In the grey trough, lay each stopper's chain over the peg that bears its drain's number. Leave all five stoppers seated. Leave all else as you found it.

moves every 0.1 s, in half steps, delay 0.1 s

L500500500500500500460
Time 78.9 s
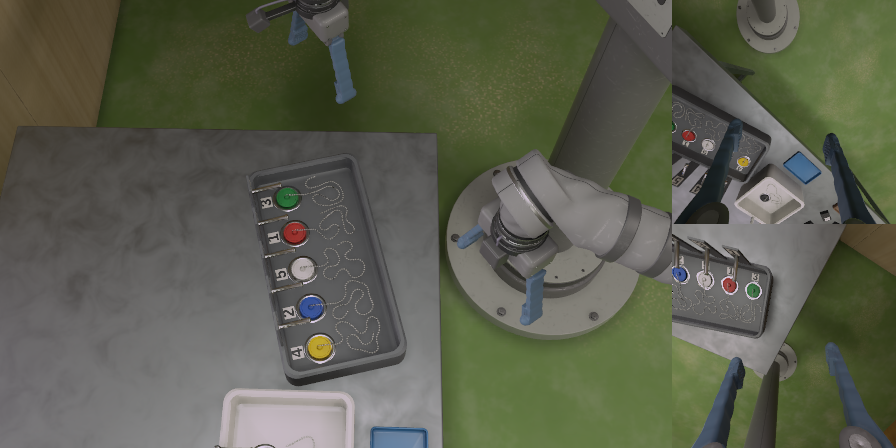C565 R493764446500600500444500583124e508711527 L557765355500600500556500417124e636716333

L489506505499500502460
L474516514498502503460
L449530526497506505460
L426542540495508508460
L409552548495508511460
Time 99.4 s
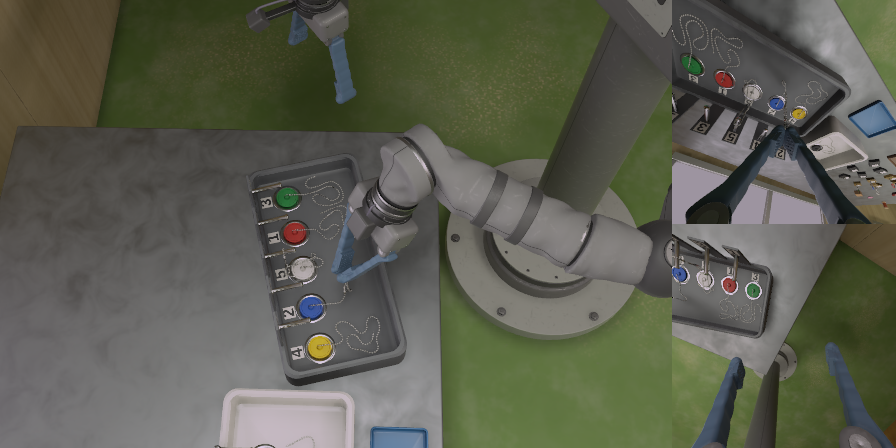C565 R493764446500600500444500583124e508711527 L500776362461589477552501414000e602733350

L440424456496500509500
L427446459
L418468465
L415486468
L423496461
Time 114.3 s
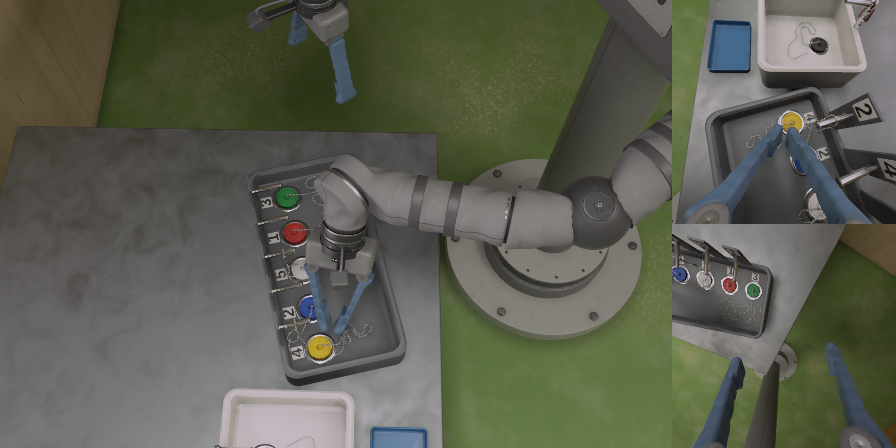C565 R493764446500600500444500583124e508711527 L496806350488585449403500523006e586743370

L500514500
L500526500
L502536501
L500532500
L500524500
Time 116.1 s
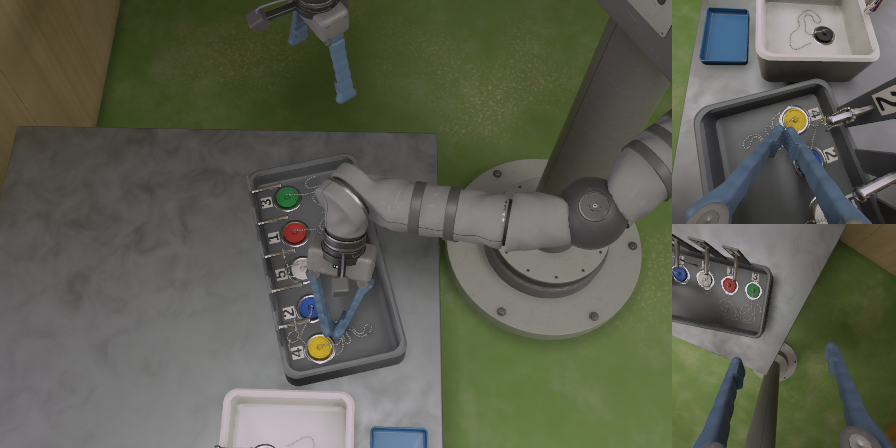C565 R493764446500600500444500583124e508711527 L497811350488585449403500523000e586745370

L500452500
L501462498
L500478500
hold
L500496500
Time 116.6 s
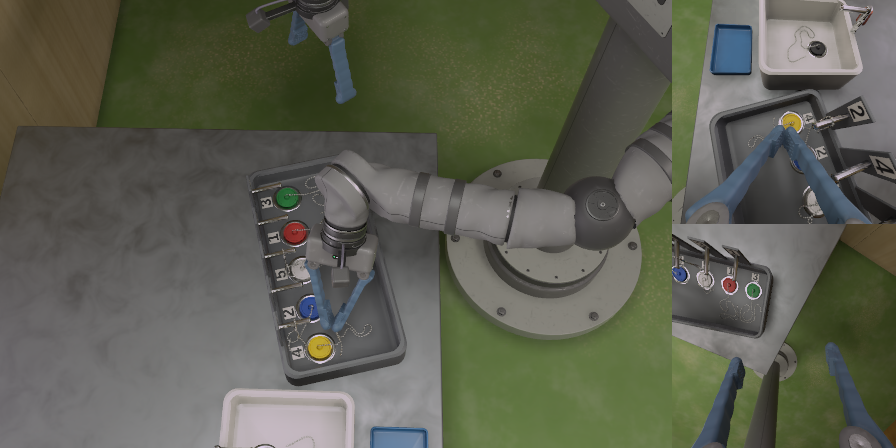C565 R493764446500600500444500583124e508711527 L497802350488585449403500523000e586741369

hold
hold
hold
L498484499498500503500
L497466501498500506500
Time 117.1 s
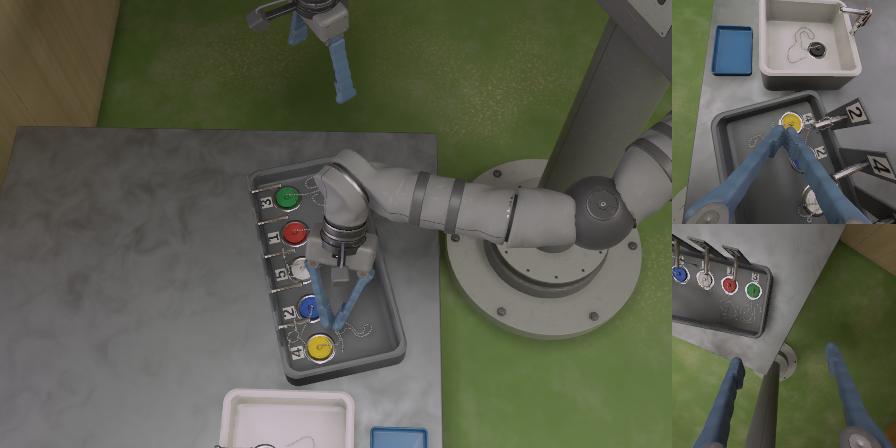C565 R493764446500600500444500583124e508711527 L497802350488585449403500523000e587741368

L497440501497500512500
L497420501496500514500
L497402501493500517500
L494392501493500517500
L492388504494500520500
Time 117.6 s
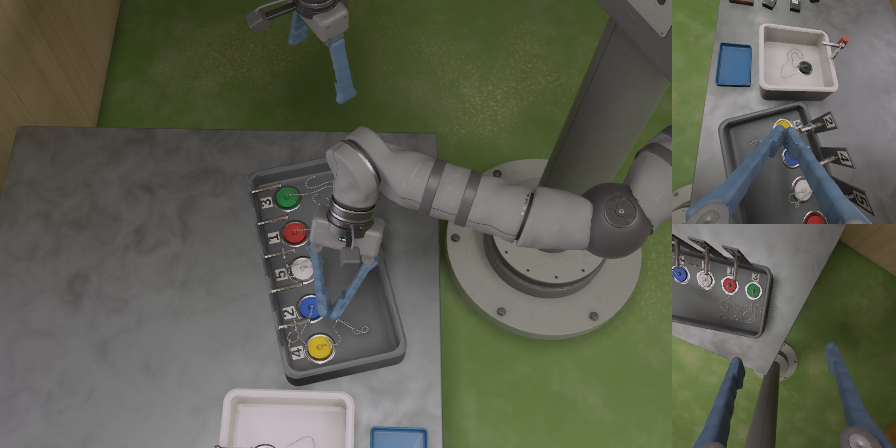C565 R493764446500600500444500583124e508711527 L496784351478581446403490523000e590734362

L486392507494500520500
L466414509495500516500
L440438511495500511500
L420468512
L412486517
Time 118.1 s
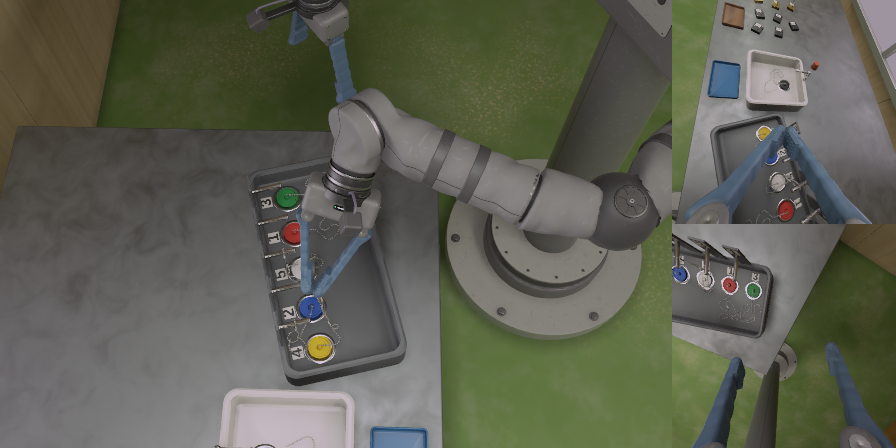C565 R493764446500600500444500583124e508711527 L487767353470577443405480524000e586727366

L426498533
L443500554
L465506568
L481520569
L500546548e495520511
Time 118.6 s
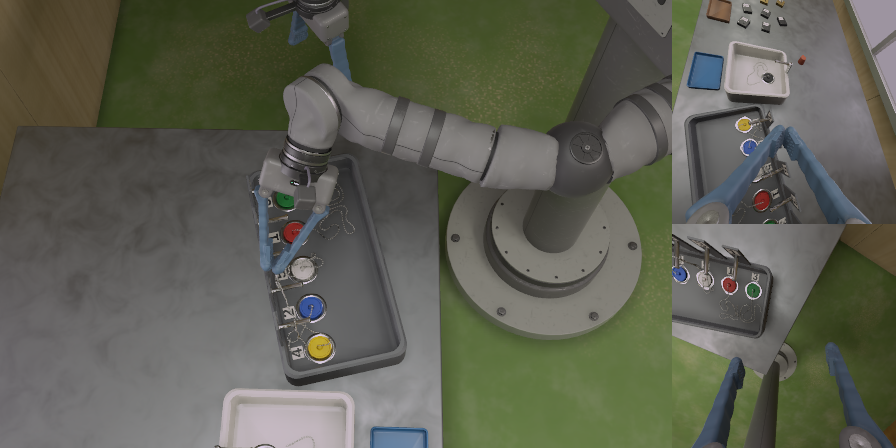C565 R493764446500600500444500583124e508711527 L475767363470576443405480524000e576726382

L512570525
L520584506
L521586502
L514570500
L510552499500500500514
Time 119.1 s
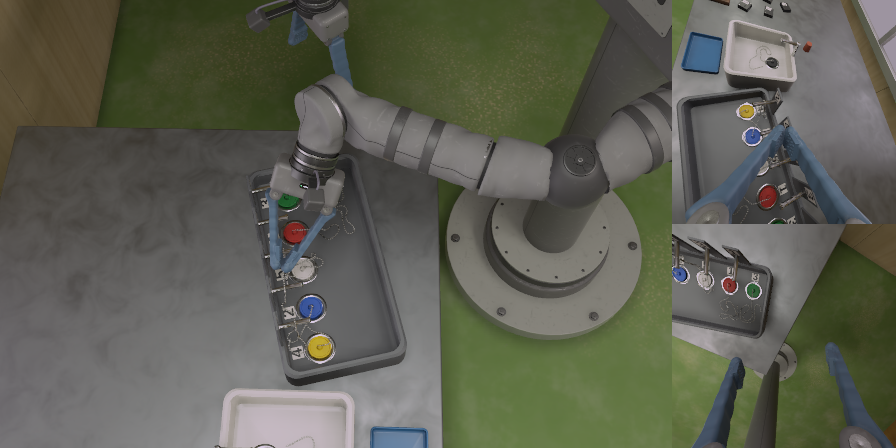C565 R493764446500600500444500583124e508711527 L478782366470576443405480524000e578732379

L503530502
L502514501
hold
hold
L500500500
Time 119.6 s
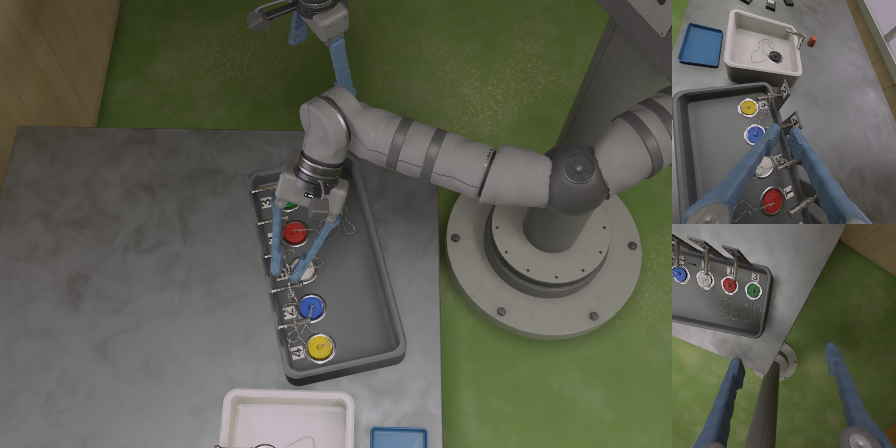C565 R493764446500600500444500583124e508711527 L479787366469576443405480524014e579736379

hold
hold
hold
hold
hold
